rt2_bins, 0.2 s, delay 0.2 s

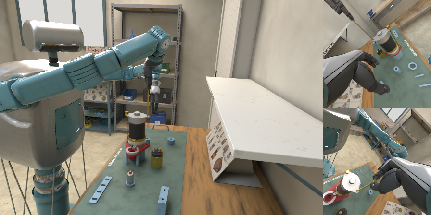R 510 24 1153, -1 3 -100, -37 93 3, 2, tips 16 34 123, 16 58 125, 7 45 63. L 500 206 1009, 0 0 -100, -34 94 0, 71, tips 16 -4 124, 24 -90 125, 7 -90 125. Base. Camera 689 -817 1327, -13 95 -30, 99 15 4

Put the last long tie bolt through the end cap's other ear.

0 129 128 104 129 128 136 255 129 128 129 128 128 128 128 128 128 128 128 128 128 128 128 66 128 128 128 128 128 128 128 128 128 128 128 128
